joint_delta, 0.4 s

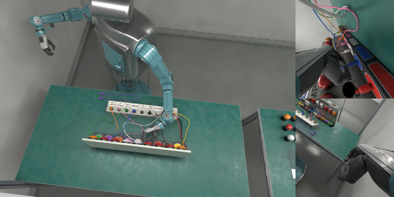R joints -1 54 25 106 91 -90 -29, 363 -403 190, -16 20 -97, 77 64 0, 10, tips 18 29 107, 18 65 108, 7 44 74. L joints -17 17 45 96 96 -47 -145, 376 546 78, 77 50 -40, -58 81 -9, 1, tips 18 -35 106, 18 -59 107, 6 -43 70. Torso joints 351. Base. Camera 570 666 1293, -33 -25 -91, -67 74 3

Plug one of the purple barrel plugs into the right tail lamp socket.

R500500499499500500499499t500499500i500500500m500500500 L418603484590397464819509t500506500i499494501m500499504 B500500500
